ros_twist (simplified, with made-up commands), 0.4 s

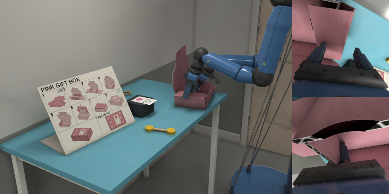R 507 -129 20, 48 0 -88, 0 100 0, 7. L 489 132 92, 28 0 -96, 1 100 0, 82. Base. Camera 94 1749 697, 34 -87 -35, -93 -36 -2

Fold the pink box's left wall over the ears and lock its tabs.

right_twist: {linear: {x: -0.001, y: 0.001, z: 0.000}, angular: {x: 0.00, y: 0.00, z: 0.00}}
right_gripper: {position: 0.000}
left_twist: {linear: {x: 0.000, y: -0.006, z: -0.011}, angular: {x: -0.39, y: 0.00, z: 0.00}}
left_gripper: {position: 0.077}
cmd_vel: {linear: {x: 0.000, y: 0.000}, angular: {z: 0.000}}
